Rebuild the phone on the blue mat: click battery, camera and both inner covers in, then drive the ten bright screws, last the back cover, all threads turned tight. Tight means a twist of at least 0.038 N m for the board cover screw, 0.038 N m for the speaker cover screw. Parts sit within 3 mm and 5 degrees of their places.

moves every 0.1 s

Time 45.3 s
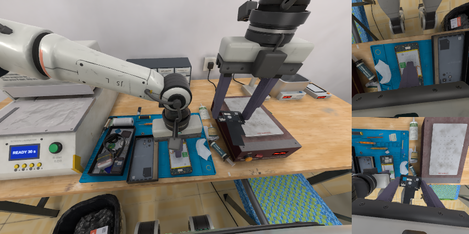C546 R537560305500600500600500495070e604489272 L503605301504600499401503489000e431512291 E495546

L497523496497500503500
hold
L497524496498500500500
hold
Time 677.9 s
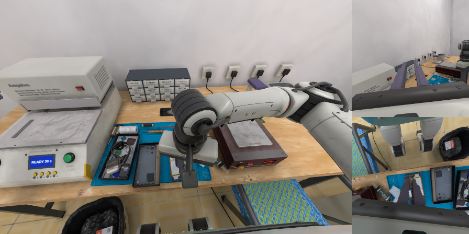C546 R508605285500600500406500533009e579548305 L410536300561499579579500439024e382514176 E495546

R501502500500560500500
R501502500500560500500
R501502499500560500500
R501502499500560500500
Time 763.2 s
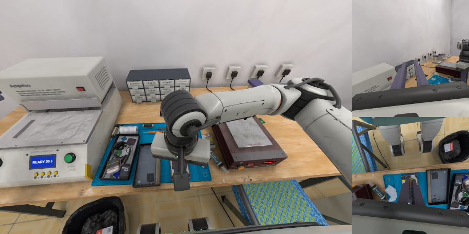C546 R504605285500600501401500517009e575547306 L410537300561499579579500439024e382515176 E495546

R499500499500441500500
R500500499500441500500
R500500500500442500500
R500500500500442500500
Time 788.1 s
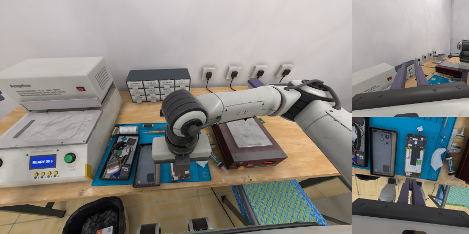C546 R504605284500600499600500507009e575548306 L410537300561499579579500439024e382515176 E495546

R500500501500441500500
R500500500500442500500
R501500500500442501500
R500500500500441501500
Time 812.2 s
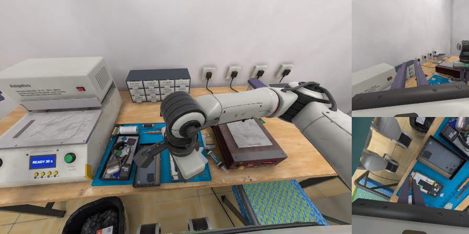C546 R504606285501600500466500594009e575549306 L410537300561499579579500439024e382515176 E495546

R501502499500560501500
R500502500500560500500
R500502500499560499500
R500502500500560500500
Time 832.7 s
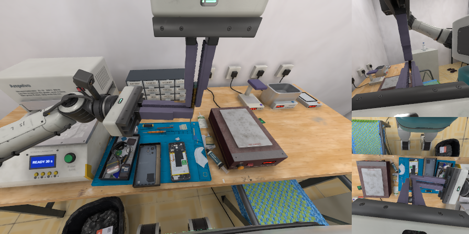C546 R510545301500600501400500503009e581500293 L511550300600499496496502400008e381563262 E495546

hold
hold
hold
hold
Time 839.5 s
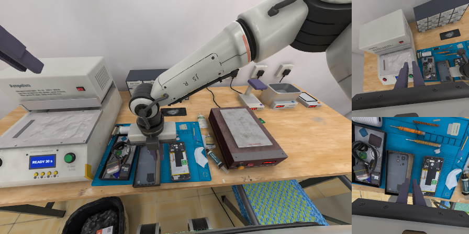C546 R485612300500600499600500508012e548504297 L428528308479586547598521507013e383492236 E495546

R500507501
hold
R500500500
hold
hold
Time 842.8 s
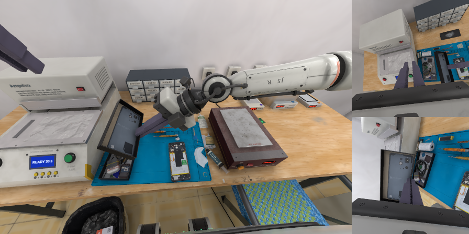C546 R469580306417556493556583504002e597527298 L429529308478586547598521507013e384492236 E495546

R483468507499500524500
R483468506498500524500
R484468506498500525500
R485468507498500524500
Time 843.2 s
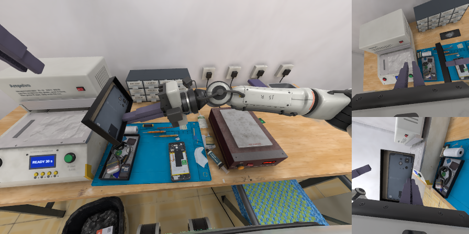C546 R462565309403522492522598502002e600550297 L429529308478586547598521507013e384492236 E495546

R489477504499500519500
R494488502500500514500
R497495500499500510500
R499499500499500507500 L502500501
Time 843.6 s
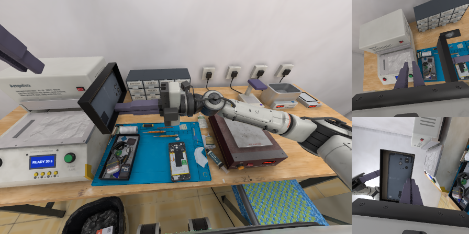C546 R459559311400500492500600500002e597569293 L429529308478586547598521507013e384492236 E495546

R500500499500500506500 L520498507
R500500499500500506500 L544496515
R501500500499500506500 L557496520e545470527
R501500501499500505500 L559497520500500501500
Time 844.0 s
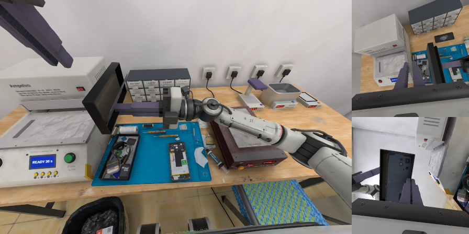C546 R459559311401492492492600500002e595578289 L441527313478586546597521507013e396483245 E495546

R500500500500500503500 L553503515500500508500
R499500500500500502500 L548510510500501517500
L541513506499501520500
L532514504499501520500
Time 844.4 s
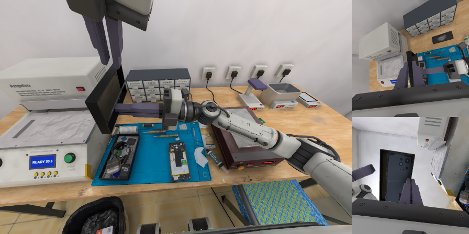C546 R459559311401487492487599500002e593582288 L466531319460580545591541507013e424475257 E495546

R500500499 L522511502500501515500
L514507501500500509500
L506503500500500504500
L502502500
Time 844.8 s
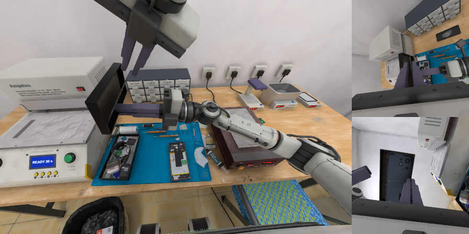C546 R459559311401487492487599500002e594581288 L473534320448573545583556506013e440475261 E495546

hold
hold
L494511500500500502500e500500500
L487522499500500504500e499501502
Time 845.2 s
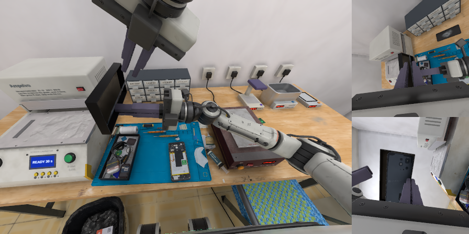C546 R459559311401487492487599500002e594581288 L472536320447572545582557506013e440475261 E495546

L487522499
L489516500
L491513499499500500500
L492510499
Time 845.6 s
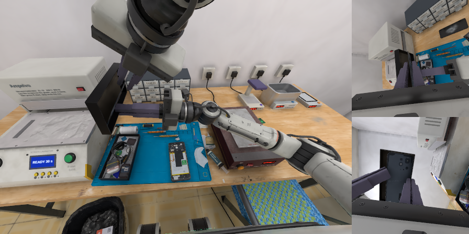C546 R459559311401487492487599500002e594581288 L467544319445571544581559506013e437476262 E495546

L495507500
L497504500
hold
hold
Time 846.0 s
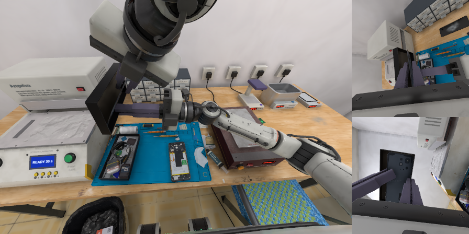C546 R459559311401487492487599500002e594581288 L465546319445571544581559506013e436476262 E495546

L500500500500500500487
hold
hold
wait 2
R500500500
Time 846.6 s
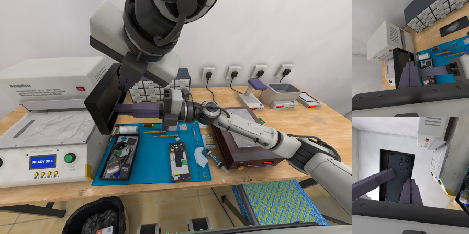C546 R459559311401487492487599500002e594581288 L465546319445571544581559506000e436476262 E495546

R500501500 L501498500
R500504500 L508489500
R500507500 L515479501
R500508500 L519475501
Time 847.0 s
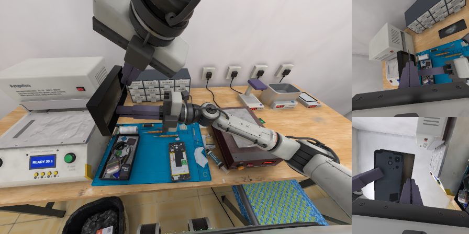C546 R459561311401487492487599500002e593583287 L469542319445571544581559506000e438475262 E495546

R500508500 L519474501
R500508500 L519474502
R500508500 L518476501
L511486500
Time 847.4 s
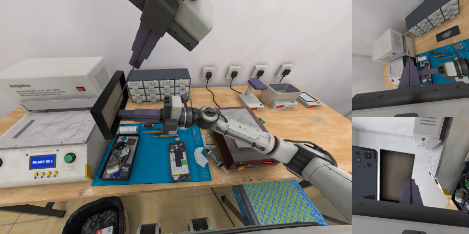C546 R459565311401487492487599500002e593585285 L478530320445571544581559506000e445475260 E495546

R500501500
L499500501
hold
hold
L500500500
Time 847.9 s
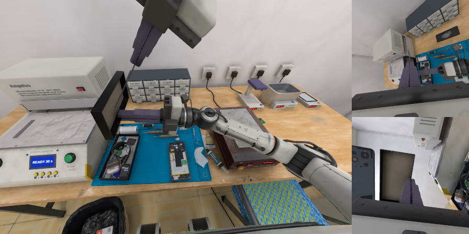C546 R459565311401487492487599500002e593585285 L478529320445571544581559506000e446475260 E495546

R503506499500500494500
R507518496501500482500
R511525495502500474500
R513526496502500473500
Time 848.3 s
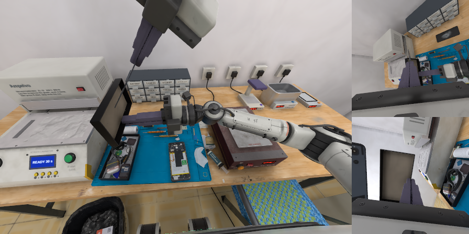C546 R461571309401510492510599501002e600567292 L478529320445571544581559506000e446475260 E495546

R513527496502500473500 L500500500
R514528495502500472500
R516530494502500471500
R518534494502500471500
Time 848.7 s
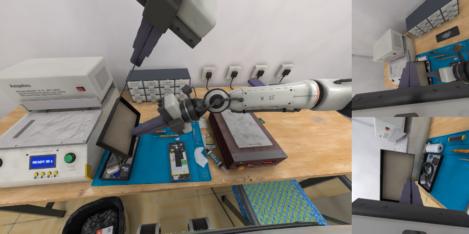C546 R468584307414550493549587504002e598534298 L478529320445571544581559506000e446475260 E495546

R520536493502500471500
R521537492502500471500
R521537492502500472500 L496501497496507499500
R521536492502500472500 L488503490488523496500
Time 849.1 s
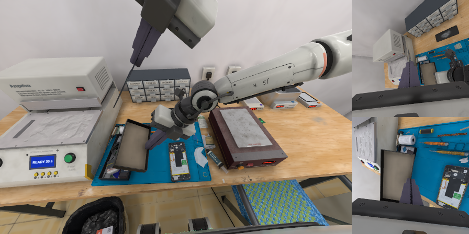C546 R477600304442581495581558507002e583513299 L477530319447572545581559501000e444474260 E495546

R520536492501500472500 L482504484482535493500
R517535493502500474500 L479504481481539492500e422514493
R512532495502500478500 L481505482484540493500
R506527497501500483500 L482504482486541493500
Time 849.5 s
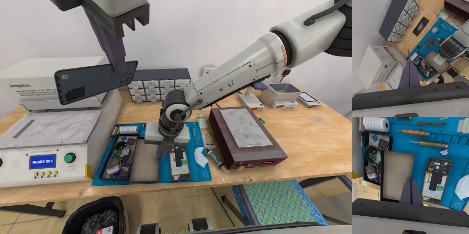C546 R485615301478597498597523508002e561506300 L469531312482588545569543443000e411480257 E495546

R501521499500500488500 L480504482490542492500
R500514500501500492500 L480504482495542491500
R500507500501500494500 L480504482499542491500e446548480
R500502500501500493500 L481503482502542490500e454549476
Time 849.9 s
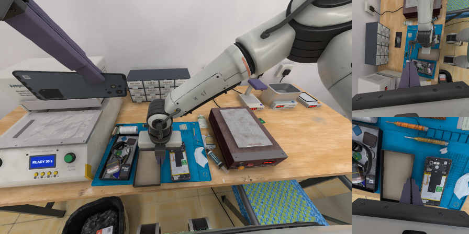C546 R485622301492600499599508508002e550509300 L461533304521591536524531408000e383500251 E495546

R500501500500500494500 L481503483504542489500e462550475
R500501499500500496500 L480503483507542488500e470547473
R500501499500500498510 L484502486507533490500
L492500493504517495500
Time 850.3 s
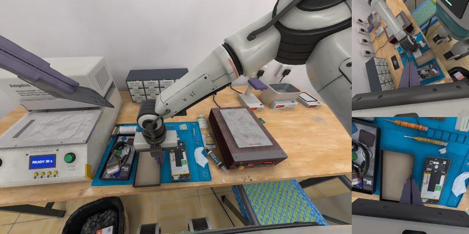C546 R485622301499600499600501508002e545509299 L453534297551583523479538410000e370520239 E495546

R500500500
hold
R500493500 L496501497503506497500
R500480500 L488502489510521490500
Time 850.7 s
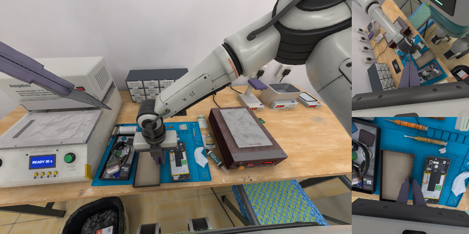C546 R485621300499600499600501508012e545509299 L452534295558579519469543415000e368522238 E495546

R499470500 L482502483516532484500
R499468500 L480502482520534481500
R500468501 L482501484521531481500
R500467502499499501500 L484500485520527482500
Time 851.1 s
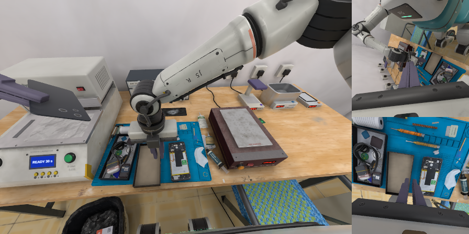C546 R485607301499600499600501508012e550502297 L444535288582557505452573452000e364535224 E495546

R499462506498497503540 L487500488516521485500
R496454511497493506540 L492501492511513490500
R495449515495491509540 L496501496507507495500
R495447518495490511540
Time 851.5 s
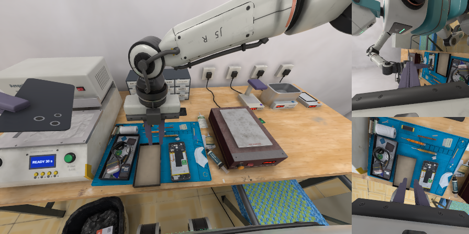C546 R483588305490599494598510517033e561499296 L440535284591542495458588477000e364537220 E495546

R494447520495489513540 L500500500500501500500
R493448521495488514540
R493454522496488515500
R493464523497487516500
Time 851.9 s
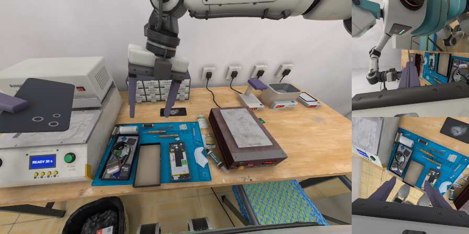C546 R481565314472595484589532532092e570503298 L439535284591542494458588477000e364537221 E495546

R493476522497489515500 L509506505
R494488516498492511500 L527517515
R497496510499495507500 L540525521
L544528524e504496528
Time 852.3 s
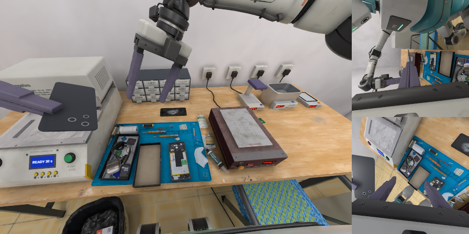C546 R478558321458588476577548542092e571509300 L450541290591542494458588477000e365537227 E495546

R499500501 L545528524e505496531
L545528524e507499534
R500500500500500500500 L543527523e509499534
Re500497498 L538524521e511501533
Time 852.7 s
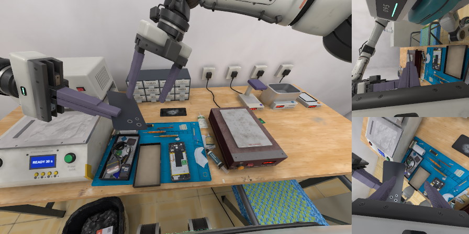C546 R478558322458588476577548542092e571509301 L469554300591542493458588477000e368536242 E495546

L530518517e510502527
L520512511
L511507507
hold
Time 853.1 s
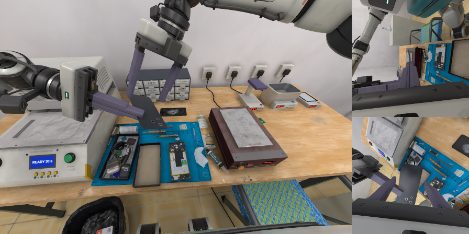C546 R478558322458588476577548542092e571508300 L479560305591542494458588477000e371536251 E495546

hold
hold
hold
R496507499
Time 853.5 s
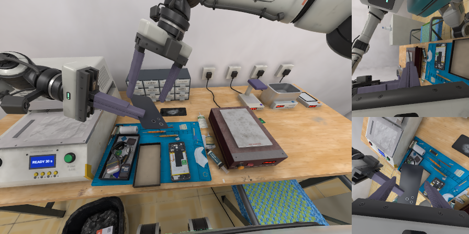C546 R478558322458588476577548542092e571508300 L479560305591542494458588477000e371536251 E495546

R493513499499501500500
R494512499
R497507499
R498504499
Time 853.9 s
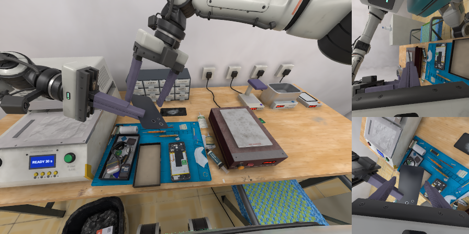C546 R476562321458587476577549541092e570510301 L479560305591542494458588477000e371536251 E495546

R499503499
hold
R500500500
R500499500500500500497
hold
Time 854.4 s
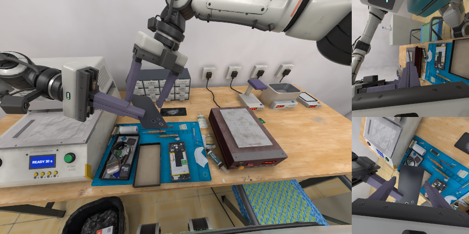C546 R476563321458587476577549541092e570510301 L479560305591542494458588477000e371536251 E495546

R500500500
hold
hold
R500500500500500500497
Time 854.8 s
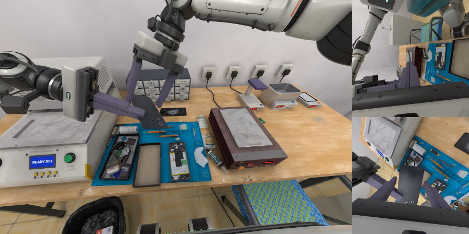C546 R476563321458587476577549541086e570510301 L479560305591542494458588477000e371536251 E495546

hold
R500500500500500500497
hold
R500500500500500500497
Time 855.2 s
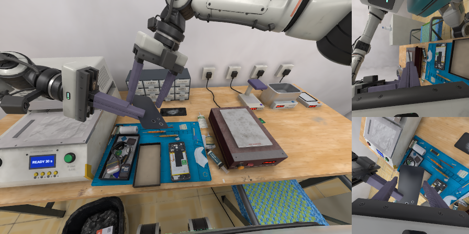C546 R476563321458587476577549541080e570510301 L479560305591542494458588477000e371536251 E495546

hold
R500500500500500500497
hold
R500500500500500500497
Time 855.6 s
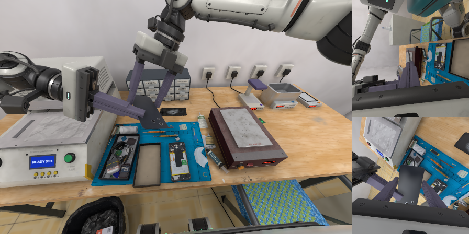C546 R476563321458587476577549541075e570510301 L479560306591542494458588477000e371536251 E495546

hold
R500500500500500500497
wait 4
L500500500500500500516
hold
hold
hold
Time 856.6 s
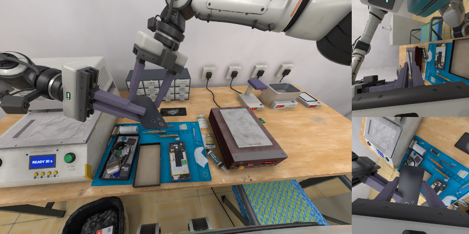C546 R476563321458587476577549541075e570510301 L479560306591542494458588477016e371536251 E495546

hold
hold
L493497501
L482492501
